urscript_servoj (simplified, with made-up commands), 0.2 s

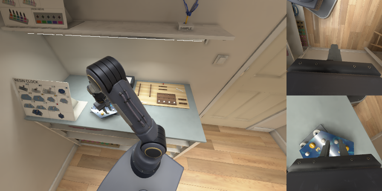R joints -28 40 -39 98 5 53 -3, 461 -221 71, -10 0 -100, 6 100 -1, 26. L joints 61 -33 12 120 -6 76 -21, 171 381 251, 1 0 -100, -48 88 0, 0. Torso joints 535. Base. Head -54 49. Camera 18 -62 686, 39 -53 -75, -81 -59 0
right: servoj([-0.4895, 0.7010, -0.6794, 1.7106, 0.0786, 0.9259, -0.0473])
right: rq_move(195)
left: servoj([1.0627, -0.5687, 0.2022, 2.0969, -0.1088, 1.3299, -0.3663])
left: rq_move(255)
set_torso([0.535])
set_base([0.000, 0.000, 0.0000])
set_head([-0.9372, 0.8474])

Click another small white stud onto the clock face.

right: servoj([-0.4960, 0.6069, -0.7401, 1.8005, 0.0559, 0.9025, -0.0144])
set_base([0.000, 0.000, -0.0001])
set_head([-0.9348, 0.8474])
